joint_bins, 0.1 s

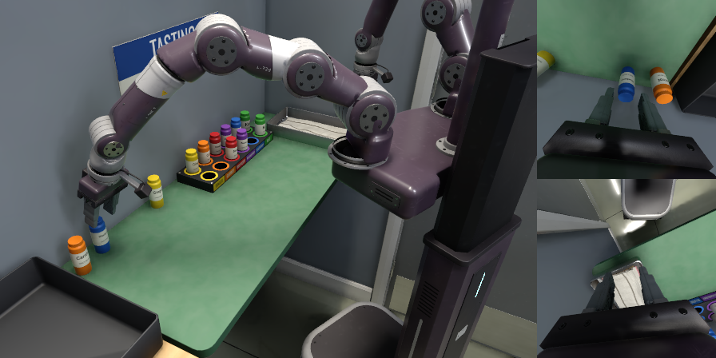R joints -5 34 -12 139 0 19 -5, 361 -162 150, 0 0 -100, -17 98 0, 44. L joints 62 57 3 75 24 31 -56, 365 669 113, 31 15 -94, -42 91 0, 44. Torso joints 751. Base. Camera -466 854 706, 66 -52 -54, -61 -79 2

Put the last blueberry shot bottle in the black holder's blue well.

128 128 128 128 128 128 128 120 128 132 128 125 128 128 128 120 128 128 128 128
